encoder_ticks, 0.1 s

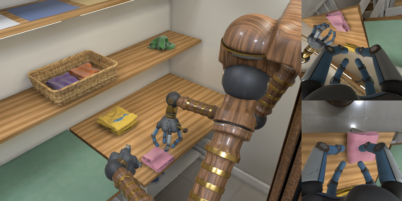R joints -31 12 17 81 10 -90 -32, 603 -9 76, -1 24 -97, 69 71 17, 67, tips 0 -43 179, 43 0 179, 0 43 178, -43 0 179. L joints 107 47 -119 106 81 -43 -66, 568 303 209, 51 -60 -61, -26 57 -78, 37, tips 0 29 179, 29 0 179, 0 -28 179, -29 0 179. Torso joints 581. Base. Camera -220 915 1196, 59 -59 -55, -72 -70 -3
1700,2188,2237,2973,2165,1024,1681,67,0,-43,179,43,0,179,0,43,178,-43,0,179,3266,2579,693,3257,2971,1562,1300,37,0,29,179,29,0,179,0,-28,179,-29,0,179,581,0,0,2048

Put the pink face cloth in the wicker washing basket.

1697,2190,2236,2958,2164,1041,1692,66,0,-43,179,43,0,179,0,43,178,-43,0,179,3265,2579,693,3257,2971,1562,1300,38,0,29,179,29,0,179,0,-29,179,-29,0,179,581,0,0,2048
